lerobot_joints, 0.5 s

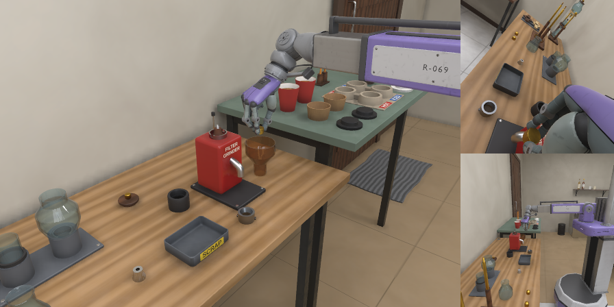R joints 22 87 115 37 -83 -87, 642 -121 212, 0 0 -100, 49 87 0, 12, tips 15 33 121, 24 61 123, 6 59 121, -8 29 64, -17 31 56. Torso joints 705. Base. Camera 241 734 620, 45 -77 -46, -87 -49 -3
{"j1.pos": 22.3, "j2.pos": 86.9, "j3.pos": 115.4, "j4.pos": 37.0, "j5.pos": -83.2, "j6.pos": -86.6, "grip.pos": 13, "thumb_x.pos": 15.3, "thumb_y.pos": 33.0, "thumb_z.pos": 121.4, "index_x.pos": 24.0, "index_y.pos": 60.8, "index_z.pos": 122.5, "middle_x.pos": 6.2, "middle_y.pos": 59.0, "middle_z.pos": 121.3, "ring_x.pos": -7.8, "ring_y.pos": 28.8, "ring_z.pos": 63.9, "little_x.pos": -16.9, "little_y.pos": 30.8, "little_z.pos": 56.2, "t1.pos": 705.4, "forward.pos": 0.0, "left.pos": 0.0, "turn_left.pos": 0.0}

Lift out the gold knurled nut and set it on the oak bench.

{"j1.pos": 25.2, "j2.pos": 74.7, "j3.pos": 73.2, "j4.pos": 38.6, "j5.pos": -70.6, "j6.pos": -89.7, "grip.pos": 0, "thumb_x.pos": 19.4, "thumb_y.pos": 55.4, "thumb_z.pos": 112.1, "index_x.pos": 21.5, "index_y.pos": 47.9, "index_z.pos": 118.7, "middle_x.pos": 6.0, "middle_y.pos": 50.5, "middle_z.pos": 117.4, "ring_x.pos": -8.6, "ring_y.pos": 29.3, "ring_z.pos": 63.2, "little_x.pos": -16.1, "little_y.pos": 30.9, "little_z.pos": 56.8, "t1.pos": 705.4, "forward.pos": 0.0, "left.pos": 0.0, "turn_left.pos": 0.0}
